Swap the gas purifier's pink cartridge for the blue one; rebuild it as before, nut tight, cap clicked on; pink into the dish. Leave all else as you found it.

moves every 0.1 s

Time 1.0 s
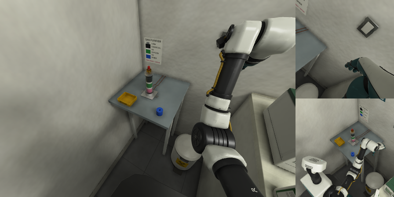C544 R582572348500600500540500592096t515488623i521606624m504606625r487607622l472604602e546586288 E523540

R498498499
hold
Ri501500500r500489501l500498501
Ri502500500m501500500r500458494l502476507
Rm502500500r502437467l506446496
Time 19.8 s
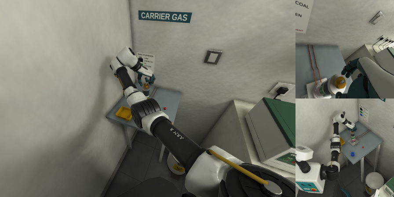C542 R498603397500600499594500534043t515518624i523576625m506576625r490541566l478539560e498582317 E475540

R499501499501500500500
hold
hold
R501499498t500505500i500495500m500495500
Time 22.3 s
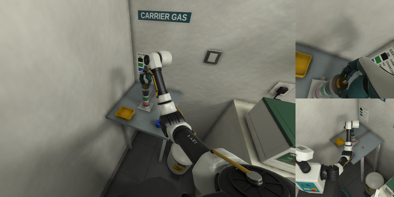C542 R498604397500600500429500570023t515528624i524566625m506566625r490542557l479540552e526601318 E475540

Rt501509498i500496499m500495498
R498497498t500499500i500501500m500501500r501500501l500499501
Rt500497500i500503500m500503500r500499501
Rt500496500i500505500m500505500
Rt501485499i500515500m500515499r500499502l500500503
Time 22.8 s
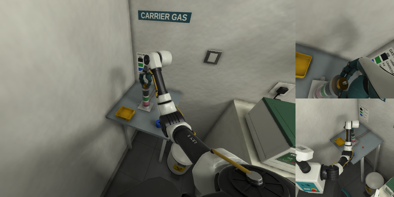C542 R497604397500600500429500570029t515525624i524568625m506569625r491541557l478539552e526601318 E475540

R500498499500502500500t500485500i500513500m500514500r500498503
R500498499500511500500t500490500m500509500r500499506
R500499498500522500500l501500502
R499499498500529500500t500500501
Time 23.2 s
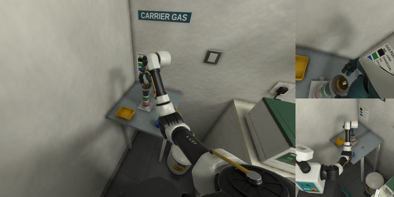C542 R497604397500600500436500577056t515511624i524582625m506583625r491539562l478539555e524602317 E475540

R500498497500530500500t500501500r500500502l500500502
R502497492500521499500t500501500l500500502
R504499485r500500502
R497499481r499501501l500500502
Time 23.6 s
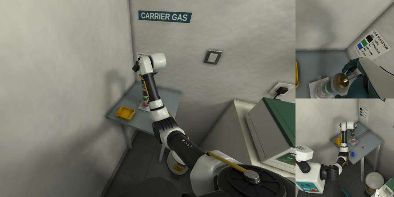C542 R498604396500600500465500594056t515511624i524582625m506583625r491539565l479539558e519606313 E475540

R489499481500500500500
R490498476500500500500i499500500m501496499
R498498471m501492499
R513498477m500487499
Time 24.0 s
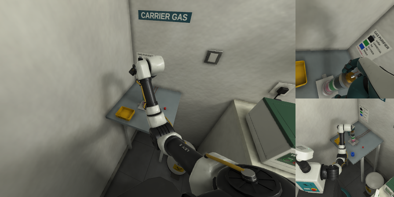C542 R495604388500600501466499594061t515511624i524583625m507593626r490540566l478539559e516610308 E475540

R527498489m498485499
R533498504m498490499
R529500516m498496500
R511500524m499501500
